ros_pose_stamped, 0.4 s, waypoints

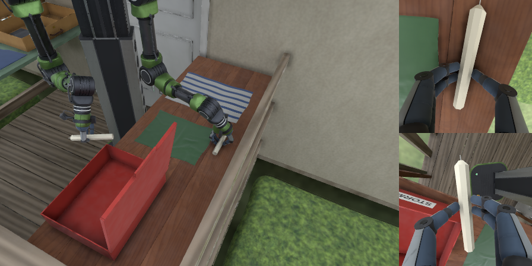R 374 -49 146, -13 -14 -98, -99 3 13, 19, tips 0 -18 145, 12 17 146, -12 17 146. L 326 535 18, -14 3 -99, 41 91 -3, 20, tips 0 18 144, 12 -18 146, -12 -20 146. Base. Camera 1145 331 973, -68 8 -73, 8 100 4
right_pose: {position: {x: 0.3744, y: -0.0489, z: 0.1459}, orientation: {x: 0.697, y: -0.710, z: 0.003, w: 0.097}}
right_gripper: {position: 0.0186}
right_thumb: {thumb_x: 0.0000, thumb_y: -0.0184, thumb_z: 0.1445}
right_index: {index_x: 0.0115, index_y: 0.0172, index_z: 0.1457}
right_middle: {middle_x: -0.0115, middle_y: 0.0173, middle_z: 0.1457}
left_pose: {position: {x: 0.3259, y: 0.5347, z: 0.0180}, orientation: {x: -0.209, y: -0.975, z: -0.002, w: 0.072}}
left_gripper: {position: 0.0196}
left_thumb: {thumb_x: 0.0000, thumb_y: 0.0181, thumb_z: 0.1438}
left_index: {index_x: 0.0115, index_y: -0.0177, index_z: 0.1456}
left_middle: {middle_x: -0.0115, middle_y: -0.0196, middle_z: 0.1461}
base: {forward: 0.0000, left: 0.0000, turn_left: 0.000}

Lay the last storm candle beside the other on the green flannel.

right_pose: {position: {x: 0.3744, y: -0.0488, z: 0.1461}, orientation: {x: 0.697, y: -0.710, z: 0.003, w: 0.097}}
right_gripper: {position: 0.0036}
right_thumb: {thumb_x: 0.0000, thumb_y: -0.0066, thumb_z: 0.1406}
right_index: {index_x: 0.0115, index_y: 0.0077, index_z: 0.1426}
right_middle: {middle_x: -0.0115, middle_y: 0.0076, middle_z: 0.1423}
left_pose: {position: {x: 0.3236, y: 0.5295, z: 0.0344}, orientation: {x: -0.209, y: -0.975, z: -0.002, w: 0.072}}
left_gripper: {position: 0.0039}
left_thumb: {thumb_x: 0.0000, thumb_y: 0.0064, thumb_z: 0.1398}
left_index: {index_x: 0.0115, index_y: -0.0085, index_z: 0.1425}
left_middle: {middle_x: -0.0115, middle_y: -0.0078, middle_z: 0.1421}
base: {forward: 0.0000, left: -0.0002, turn_left: 0.000}
